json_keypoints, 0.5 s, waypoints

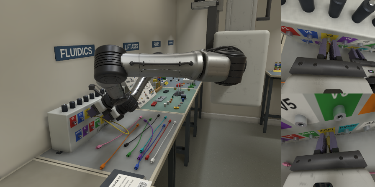R 632 19 71, 82 0 -58, 0 -100 0, 13. L 630 154 150, 82 0 -57, 0 -100 0, 13. Base. Camera 52 976 494, 35 -90 -25, -93 -36 -2
{"right": {"points": [534.1, 19.0, 139.9, 632.2, 35.4, 70.7, 632.1, 2.3, 70.7]}, "left": {"points": [531.4, 153.7, 218.7, 629.9, 137.5, 150.1, 629.8, 170.5, 150.1]}, "base": [0.0, 0.0, 0.000]}

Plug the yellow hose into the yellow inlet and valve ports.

{"right": {"points": [545.2, 14.3, 143.4, 643.8, 24.6, 75.1, 643.8, 4.6, 75.0]}, "left": {"points": [543.1, 154.0, 219.0, 641.4, 143.9, 150.2, 641.4, 164.0, 150.2]}, "base": [0.0, -0.1, 0.000]}
